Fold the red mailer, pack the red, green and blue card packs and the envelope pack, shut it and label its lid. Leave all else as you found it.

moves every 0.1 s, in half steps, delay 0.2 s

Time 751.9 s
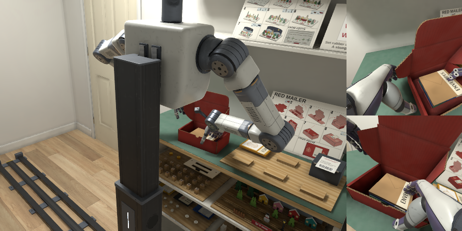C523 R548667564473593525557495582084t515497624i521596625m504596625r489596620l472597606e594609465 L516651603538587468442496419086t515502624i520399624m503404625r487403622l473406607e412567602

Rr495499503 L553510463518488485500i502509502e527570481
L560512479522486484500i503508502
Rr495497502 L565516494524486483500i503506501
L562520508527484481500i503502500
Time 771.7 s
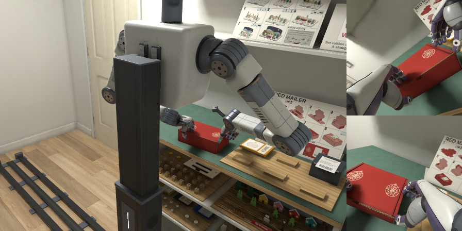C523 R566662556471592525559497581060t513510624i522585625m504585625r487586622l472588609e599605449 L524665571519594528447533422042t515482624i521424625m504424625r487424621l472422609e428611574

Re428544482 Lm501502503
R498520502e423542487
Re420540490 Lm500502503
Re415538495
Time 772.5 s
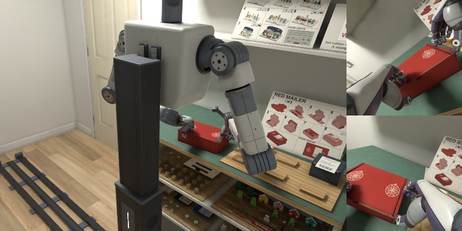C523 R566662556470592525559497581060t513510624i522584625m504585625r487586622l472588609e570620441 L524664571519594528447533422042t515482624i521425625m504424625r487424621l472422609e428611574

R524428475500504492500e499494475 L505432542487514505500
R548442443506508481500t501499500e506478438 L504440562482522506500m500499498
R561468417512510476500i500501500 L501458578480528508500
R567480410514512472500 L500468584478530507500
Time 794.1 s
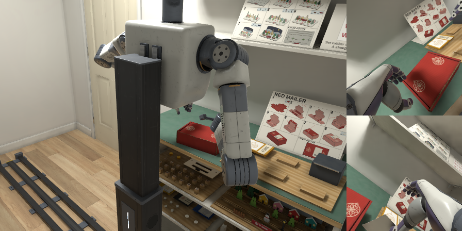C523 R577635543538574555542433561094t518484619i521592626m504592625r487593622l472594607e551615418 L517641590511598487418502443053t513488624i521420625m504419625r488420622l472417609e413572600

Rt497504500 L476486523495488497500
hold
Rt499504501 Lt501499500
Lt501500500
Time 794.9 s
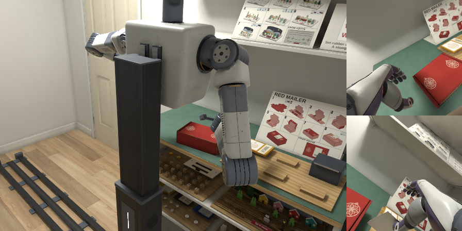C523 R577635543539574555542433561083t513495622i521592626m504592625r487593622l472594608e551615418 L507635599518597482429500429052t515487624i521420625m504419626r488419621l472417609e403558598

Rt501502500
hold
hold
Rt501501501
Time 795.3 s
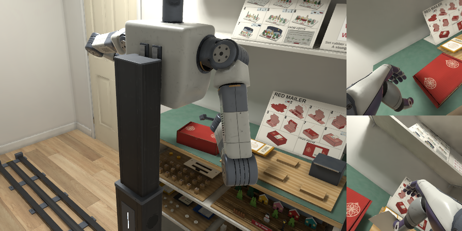C523 R577635543539574555542433561081t514497622i521592626m504592625r487593622l472594608e551615418 L507635599518597482429500429052t515487624i521420625m504419626r488419621l472417609e403558598

Rt501502501
hold
hold
hold
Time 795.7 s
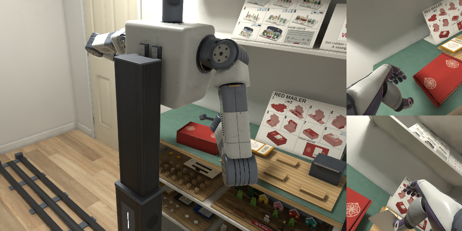C523 R577635543539574555542433561079t515498623i521592626m504592625r487593622l472594608e551615418 L507635599518597482429500429052t515487624i521420625m504419626r488419621l472417609e403558598

hold
Rt500501501
Rt505501501i500494500m500492499r500492500l498501500
Rt506500501i501491500m500492500r499491500l496499501
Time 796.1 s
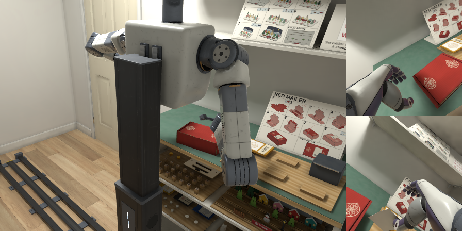C523 R577635543539574555542433561078t515500623i521592626m504592625r487593622l472594608e551615418 L507635599518597482429500429052t515487624i521420625m504419626r488419621l472417609e403558598

Rt504498501i503496502m498496502r499491500l496498501
Rt503507501i503490500m499491499r500492500
Rt503519501i501491500m500491499r501492500l499500500
Rt501518502i500491500m501491499r501493500
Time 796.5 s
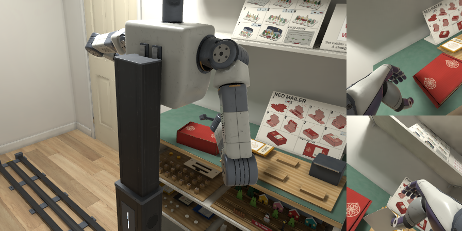C523 R577635543539574555542433561072t520499624i523586627m503586626r487584622l468592608e551615418 L507635599518597482429500429052t515487624i521420625m504419626r488419621l472417609e403558598

Rt499518500i499491499m500492499r500493500
Rt497518499i499491499m500492499
Rt497518498i499491498m500492498
Rt499518497i499491498m501493498
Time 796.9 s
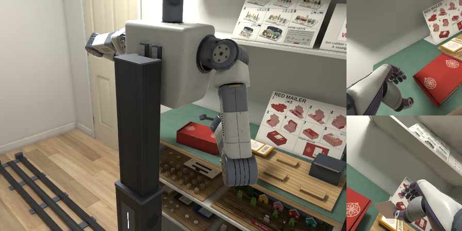C523 R577635543539574555542433561038t521520626i523573626m503574625r487575622l468592609e551615418 L507635599518597482429500429052t515487624i521420625m504419626r488419621l472417609e403558598

Rt500517496i499491498m501493498
Rt501517495i500493498m500494499
Rt501516494i500493498m500494499
Rt502516493i500494498m500494499
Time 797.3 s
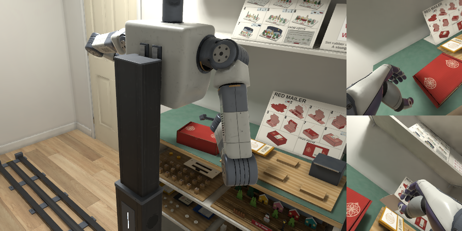C523 R577635543539574555542433561006t520543622i522561624m504564622r487573622l468592609e551615418 L507635599518597482429500429052t515487624i521420625m504419626r488419621l472417609e403558598

Rt502515493i499494499m500494498 Lt500499500i500501500m500502499r500501500
R485504511507500495500m500494498 L515502495503508503500t500495500i500505500m500506500r500505500l500504500
R461510526519498488500t501513494 L537504490509520506500
R440516538527496481500t501511495 L554506486513528507500t500495500i500505500m500505500r500505500l500504500
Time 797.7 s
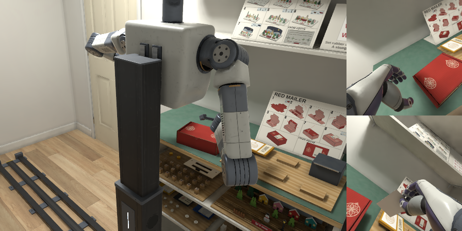C523 R577635543539574555542433561000t520550620i522561624m504560622r487573622l468592609e551615418 L507635599518597482429500429052t515487624i521420625m504420626r488419621l472417609e403558598

R431518544527494479500t500508497m501498500e480520536 L561506485515530507500t500496500i500505500m500506500r500505500l500504500e552552522
R430518546527496481500t500504498 L561506485514530509500t500496500i500505500m500506500r500505500l500504500
R432520546526496483500 L563504485514530509500t500496500i500505500m500505500r500505500l500504500
R432522548524496485500 L565506484514530509500t500496500i500505500m500506500r500505500l500504500
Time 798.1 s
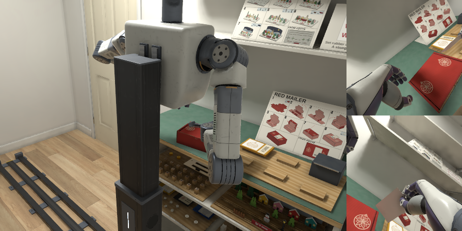C523 R565637552546558568532418548000t521553620i522563625m504558622r487573622l468591609e542618423 L518636597510599488417502444038t515481624i521427625m504428625r488427621l472423609e411567601

R430524548519498488500 L567508484515530507500t500496500i500505500m500506500r500505500l500505500
R430524548517500489500 L571512483513526507500t500496500i500505500m500505500r500505500l500505500
R432524548514500491500 L575516484509520504500t500496500i500505500m500506500r500505500l500505500
R449518538510498492500 L579522485505512503500t500496500i500505500m500506500r500505500l500505500
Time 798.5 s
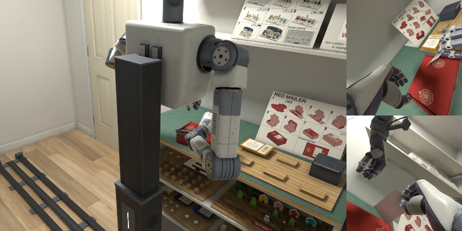C523 R551641561550541576523409535000t522551620i522562625m504557622r487573622l468591609e542623436 L531638594502600497407501463027t515476624i521433625m504435626r488433621l472428609e425577605

R476510517505498497500 L579524487t500496500i500505500m500506500r500505500l501506500
L560518489t500496500i500506500m500506500r500505500l501506500
L528508494t500495500i500506500m500506500r500505500l500506500
R500500498 L504502499t500495500i500506500m500506500r500505500l500505500
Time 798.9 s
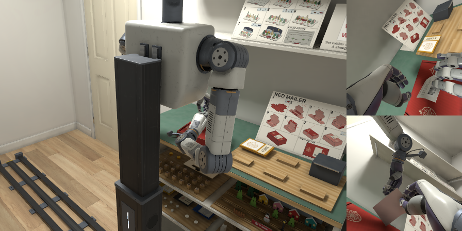C523 R542644568551534579518406529000t522551620i522562625m504557622r487573622l468591609e538626447 L547642591499600500404499470016t515472624i521439626m504442626r488439622l472435609e442586607

Lt500495500i500506500m500505500r500505500l500506500
Lt500495500i500506500r500505500l500506500
Lt500495500m500501499r500505500l500506500
Lt500495500
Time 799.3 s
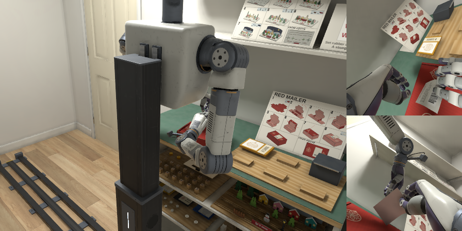C523 R542644567551534579519406529000t522551620i522562625m504557622r487573622l468591609e538626447 L548642591499600500405500470003t515466624i521446626m504449626r488445622l472442610e445588606

Lt500495500
Lt500495500
L498500500t500494498i500504499m500501500
L498500500t501483493i499510496m500505498
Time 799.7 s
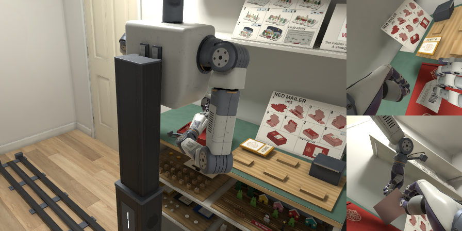C523 R543644567551534579519406529000t522551620i522562625m504557622r487573622l468591609e538626447 L549643591500600500405500470000t515461625i521449626m504449625r488449622l472447609e445588606

R500498500
Lt501490496i499506497m500502499
Lt501499500i499503499m500500501
Li500502499
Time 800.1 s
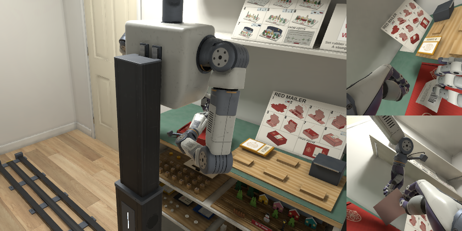C523 R543644567551534579519406529000t522551620i522562625m504557622r487573622l468591609e538626447 L548643591500600500405500470000t514457623i521449626m504451624r488449622l472447609e445588606

R500500500498500498500 L500500502500504500500
R504500501494496490500e519500496 L502498502500516500500m500500499
R510498502487490483500 L505498503500530500500t500498499
R514496503484488480500 L507500504500536500500e504468519
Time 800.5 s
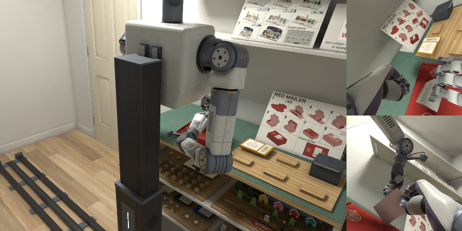C523 R543644567551534579517406530000t522551620i522562625m504557622r487573622l468591609e538626447 L548642591500600500404500472000t515459624i521449626m504451625r488449622l472447609e445587606

R514498503484488480500 L507500506500536500500t500498499
R514498503484488478500 L505500505500536500500
R513498507484488478500 L505500505498538500500t501497499i499503499
R515502514487492483500 L507498506498538500500
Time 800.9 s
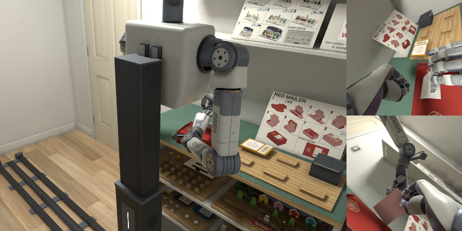C523 R545643568550536579504408539000t522551620i522562625m504557622r487573622l468591609e544625444 L549642592500600501400500493000t515459624i522449626m504450625r488449622l472447609e445582609

R516504520492494490500 L507498506500532500500
R513506513 L503500503500520500500
hold
R500500500
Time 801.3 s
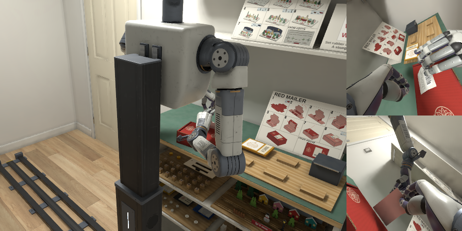C523 R548644571549537579489412547000t522551620i522562625m504557622r487573622l468591609e548625444 L551642593500600500402499520000t515458624i521448626m504450625r488449622l472447609e448577612

hold
hold
Li500503499
hold
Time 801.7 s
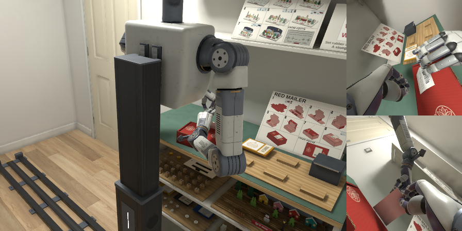C523 R548644571549537579489412547000t522551620i522562625m504557622r487573622l468591609e549625444 L551642593500600500402500522000t515458624i521448626m504450625r488449622l472447609e448577612

hold
R500502500
R498508500
R498516498 L500502498
R497520493 L504510493
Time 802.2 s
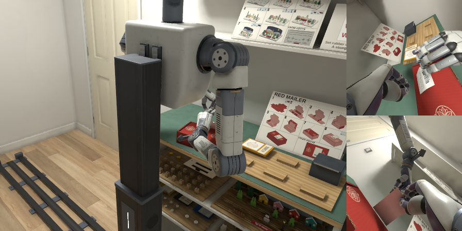C523 R548644571549537579489412547000t522551620i522562625m504557622r487573622l468591609e549625444 L551642593500600500402500522000t515458624i521448626m504450625r488449622l472447609e448577612

R494520490 L507520485
R492518488 L510526482
R492520488 L508526481
R492520488 L506526481
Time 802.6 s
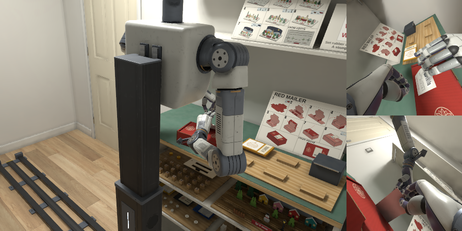C523 R548648570549537579489412547000t522551620i522562625m504557622r487573622l468591609e549625444 L551644591500600500402500522000t515458624i521449626m504450625r488449622l472447609e449578612

R492520490 L508526481
R494522490 L508528483
R495522493 L506528483
R497522495 L504528482
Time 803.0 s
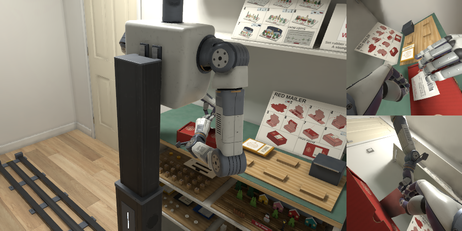C523 R546652568549537579489412547000t522551620i522562625m504557622r487573622l468591609e549625444 L553650587500600500402500522000t515458624i521449626m504450625r488449622l472447609e452582610

R497520495 L502526484
R497514495 L500518490
hold
hold
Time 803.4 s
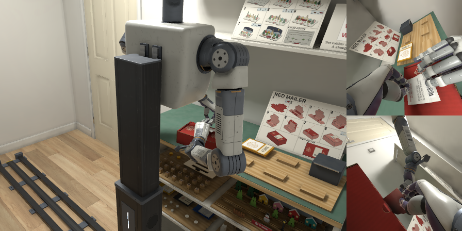C523 R545656566549537579489412547000t522551620i522562625m504557622r487573622l468591609e549625445 L554655584500600500402500522000t515458624i521449626m504450625r488449622l472447609e453586608

hold
R498502498 L500506502
R499502496 L500510502
R497504495 L500514500
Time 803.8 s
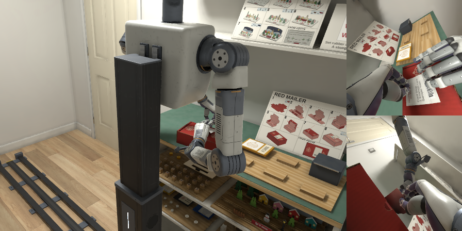C523 R545657566549537579489412547000t522551620i522562625m504557622r487573622l468591609e549625445 L554656583500600500402500522000t515458624i521449626m504450625r488449622l472447609e454586608

R497502495 L500512498
R499502496 L498514500
L498514500
L500514500
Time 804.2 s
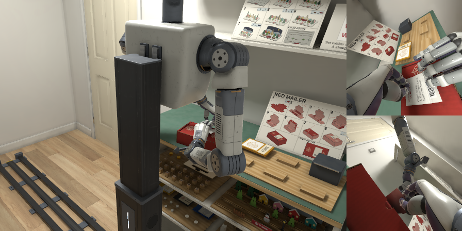C523 R545657565549537579489412547000t522551620i522562625m504557622r487573622l468591609e548625444 L554658584500600500402500522000t515458624i521449626m504450625r488449622l472447609e454587607

L500514500
L500514500
L498516500500500500500
Lt502484494i499509496m501504498
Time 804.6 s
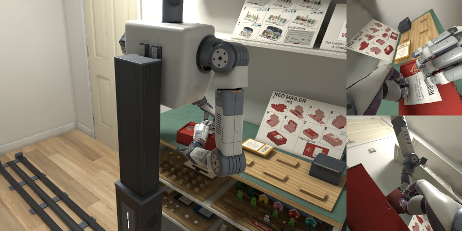C523 R545657565549537579489412547000t522551620i522562625m504557622r487573622l468591609e548625444 L554661584500600500402500522000t515459624i521449625m504450625r488449622l472447609e454588607

L498516500t504471485i498517492m501507496
L495516495t506464480i498521490m501509495
L488514489
L485514484t507468481i498519490
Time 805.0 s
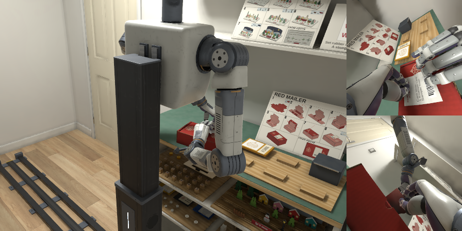C523 R545657565549537579489412547000t522551620i522562625m504557622r487573622l468591609e549625444 L554661583501600500402501522000t514457623i521450625m504451624r488449622l472447609e454589607

L485514482
L487514487
Lt507470482
Lt507470482
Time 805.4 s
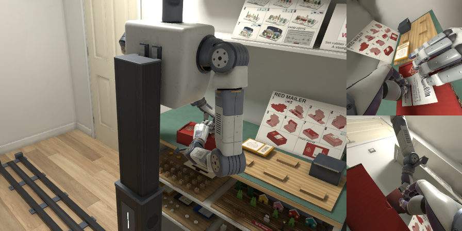C523 R545657565549537579489412547000t522551620i522562625m504557622r487573622l468591609e549625444 L553661581501600500402501522000t513454622i521451625m504451624r488449622l472447609e453589606

L494514499
Lt505476487i499516493m500507497
Lt504484492i500511495m500504498
Lt503493496i501506498m500502500
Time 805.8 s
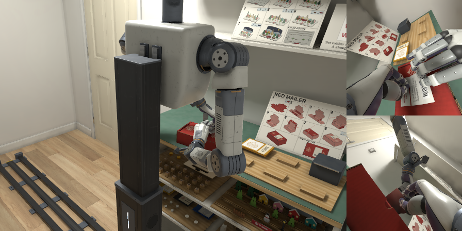C523 R545657565549537579489412547000t522551620i522562625m504557622r487573622l468591609e549625444 L553661581501600500402501522000t513454622i521450625m504451624r488449622l472447609e453590606

Lt502501499i501501500m500499501
Lt500503500i499498501m500498501
R502502502
Lt500500499
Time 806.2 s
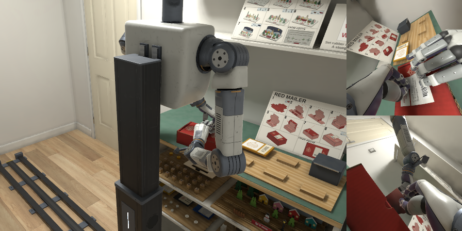C523 R545657565549537579489412547000t522551620i522562625m504557622r487573622l468591609e549625444 L553661581501600500402501522000t514457622i523452625m504451624r488449622l472447609e453590606

hold
R502500502
Li501498501
hold
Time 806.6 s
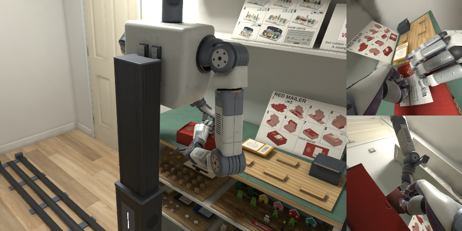C523 R545657565549537579489412547000t522551620i522562625m504557622r487573622l468591609e549625444 L552661580501600500402501522000t513459622i522452625m504451624r488449622l472447609e453590606

Rt497483505i500504499m500504499 Lm500499501
Rt497479507i499504500m501504500
Rt497478506i498504499m502504499
Rt496478504i499505500m501504499
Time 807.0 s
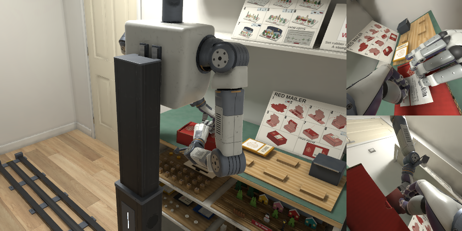C523 R545657565549537579489412547000t522550620i522562624m504558622r487573622l468591609e549625444 L553662580501600500402501522000t513460622i522452625m504451624r488449622l472447609e453590606

Ri501505500m500504499
Rt497483502i502506501m499504499 L498512502500500502500
Rt497489501i501506501m499505500 Lt501498500
Rt498492500m500505500 Li500498501
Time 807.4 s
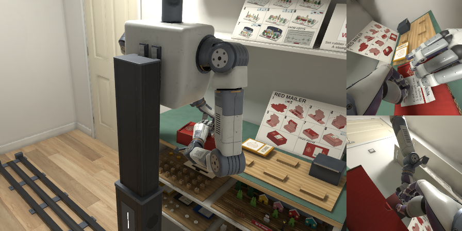C523 R544657565548537580489412547019t521532626i521568624m506563620r487573622l468591609e548625444 L552661581501600500402501522000t513460622i522452625m504451624r488449622l472447609e453590606

Rt497492500i500503500m500506501 Lm500499501
Rt497492499m500506500
Rt497495499m500506500 L496514501
Rt498501499
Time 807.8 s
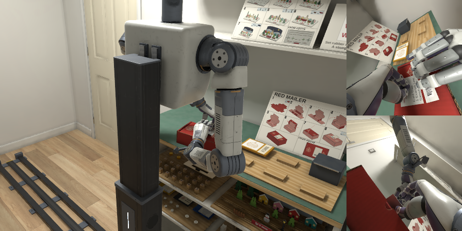C523 R544657565548537579490412547030t522527626i522574625m505569620r487573622l468591609e548625444 L553661581501600500402501522000t513460622i522452625m504451624r488449622l472447609e453590606

Rt499508499
Rm500501500 L496514499m500500501
L497512487
Rm500500502 L500512473
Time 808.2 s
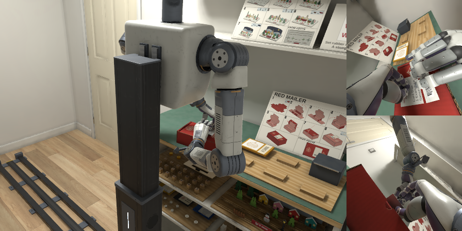C523 R544657565549537579490412547033t522528625i522575624m505575620r487573622l468591609e548625444 L553661580501600500402501522000t513459622i522451625m504451624r488449622l472447609e452590606

Ri500499500m499497501 L513512476e520510494
Ri499499501m499496502 L526512494
L525510516t502484494i500504498m500501499
Rm500499502 L513510534t505470486i498512494m500505497
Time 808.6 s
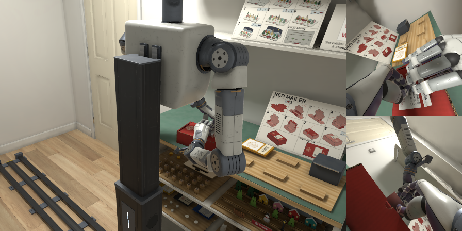C523 R545657565549537579489412547027t521533624i522575624m505575622r487573622l468591609e549625444 L553662578501600500402501522000t513461623i522453624m504453624r488449622l472447609e454591605

L487510540t506465481i498516491m501507496
Rm500501502 L465512537
Rm500501502 L453512526i500518490
Rm500501501 L450512513t507470483i500519490m500510495
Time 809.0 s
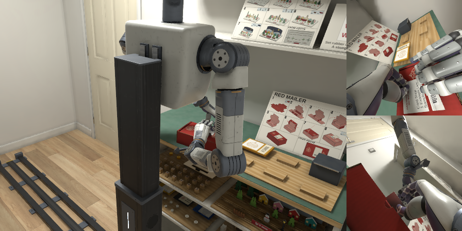C523 R545657565549537579490412547026t521533624i521574625m504572624r487573622l468591609e549625444 L556661582501600500402501522000t512455621i519451625m503452624r488449622l472447609e456589606

L455514490i499520490
L468512470
L493512459t506476486i499516492m503508496
L515512462t505484491i499510495m502506497
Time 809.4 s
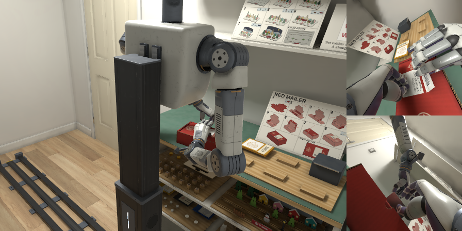C523 R545657565549537579489412547026t521533624i521574625m504574625r487573622l468591609e549625444 L549661585501600500402501522000t512452621i521451625m503451624r488449622l472447609e448587607

L518510473t503492495i500506498m502503499
Lt501500499i501501500m501501500
Lt499507502i499495502m500499502
hold
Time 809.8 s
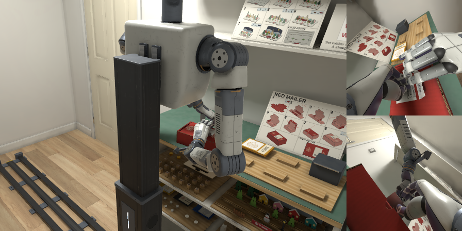C523 R545657565549537579489412547026t521533624i521574625m504574625r487573622l468591609e549625444 L549662578501600500402501522000t514450620i524455623m503452623r488449622l472447609e450590605

Lt499506501m500498502
Li501496502
hold
R498500498 Lt498505501m499497502
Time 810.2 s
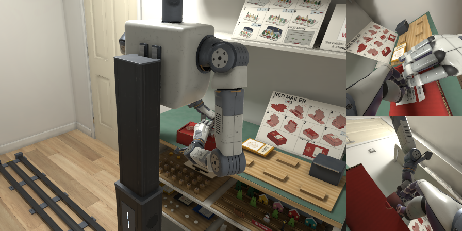C523 R545657565549537579489412547026t521533624i521574625m504574625r487573622l468591609e549625444 L549662577501600500402501522000t513454620i523453624m503452624r488449622l472447609e450590605

R492500488 Lt498505501i502495502
R488500481
R488498479e503496484 Lt498505501
R488498479 Lm499496502
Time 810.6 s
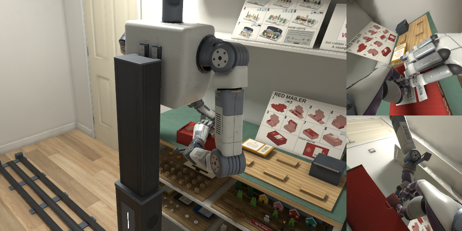C523 R544657563549537579489412547026t521533624i521574625m504574625r487573622l468591609e548625443 L549662577501600500402501522000t513455620i523453625m503453624r488449622l472447609e450590605

R488500479 Li502495502
R489500483 Lt497505501
Li502494502
Lt497505501
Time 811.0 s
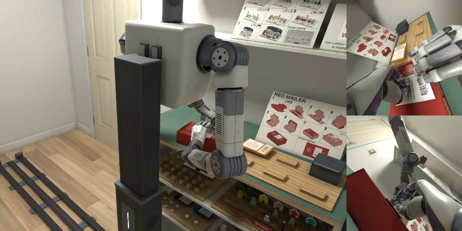C523 R541657559549537579489413547026t521533624i521574625m504574625r487573622l468591609e548624440 L550662577501600500402501522000t513455619i523453625m503452624r488449622l472447609e450590605

Li502494502
hold
Lt498505501
hold
R501498496
R506486475502502509500
R514474454504504519500 Lm499496502
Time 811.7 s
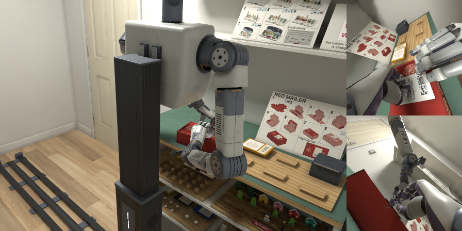C523 R541657558549537579489412547026t521533624i521574625m504574625r487573622l468591609e548624439 L549662577501600500402501522000t513457619i524452625m503452624r488449622l472447609e450590605

R523470454505504526500
R532472466506506530500 L497510497i502495501
R543472473503508533500 L491512484i501496501
R551468474498510534500 L485512468t498501500i500497501
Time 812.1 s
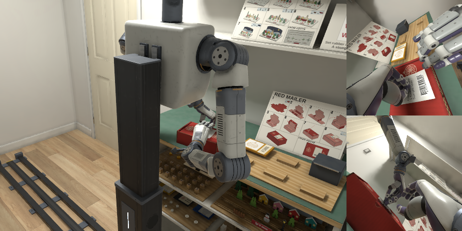C523 R543653551546541579500411546026t521533624i521574625m504574625r487573622l468591609e549621431 L549662577501600500402501522000t512459620i524452625m503452624r488449622l472447609e450590605

R567462476490510528500e509476451 L477512458t500488495i499505499m500501500
R581458477481510520500e507474452 L475512456t502475487i497512494m500505498
R589456479478510518500e495476456 L475510456t503470483i497516492m500507497
R592456482476510517500e486480464 L481510459t501480489i497508496m501505498
